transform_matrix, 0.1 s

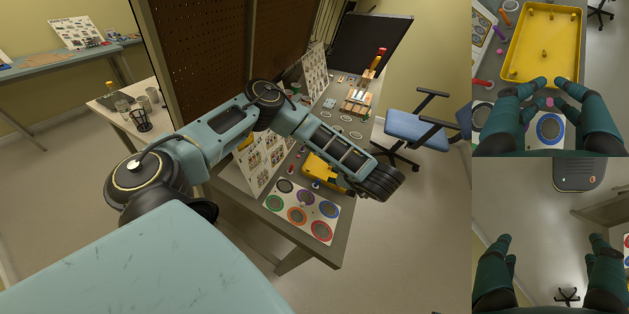R 379 -238 143, 0 0 -100, 0 100 0, 112, tips 19 -66 131, 19 66 131, -19 66 131, -19 -66 131. L 581 114 96, 55 30 -78, 47 -88 0, 10, tips 19 13 131, 19 -13 131, -19 -14 132, -19 13 131. Base. Head 55 48. Camera 99 64 566, 38 55 -74, 82 -57 0
right matrix: -1.000 0.001 -0.002 0.379 0.001 1.000 0.001 -0.238 0.002 0.001 -1.000 0.143; gripper: 0.112; thumb: 0.019 -0.066 0.131; index: 0.019 0.066 0.131; middle: -0.019 0.066 0.131; ring: -0.019 -0.066 0.131
left matrix: 0.691 0.474 0.546 0.581 0.370 -0.881 0.295 0.114 0.621 -0.002 -0.784 0.096; gripper: 0.010; thumb: 0.019 0.013 0.131; index: 0.019 -0.013 0.131; middle: -0.019 -0.014 0.132; ring: -0.019 0.013 0.131
base: 0.000 0.000 0.000
head: 0.959 0.837

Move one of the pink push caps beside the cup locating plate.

right matrix: -1.000 0.001 -0.003 0.379 0.001 1.000 0.001 -0.238 0.003 0.001 -1.000 0.142
left matrix: 0.684 0.391 0.615 0.582 0.292 -0.920 0.261 0.087 0.668 0.001 -0.744 0.065; middle: -0.019 -0.004 0.128; ring: -0.019 0.004 0.128
head: 0.957 0.837
